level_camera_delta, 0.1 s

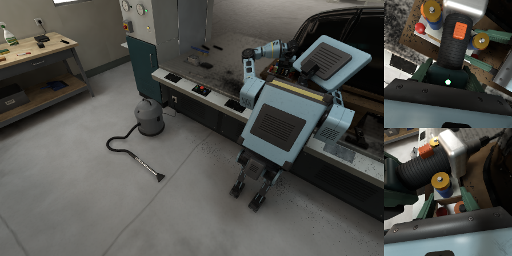R 833 737 1478, -61 63 48, 62 1 78, 56. L 758 704 1440, 12 95 29, 92 0 -39, 70. Base. Camera 1046, 1 70 72, 100 -1 0

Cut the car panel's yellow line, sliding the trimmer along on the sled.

R500501502500501500460 L498497498500505500490 B500500500
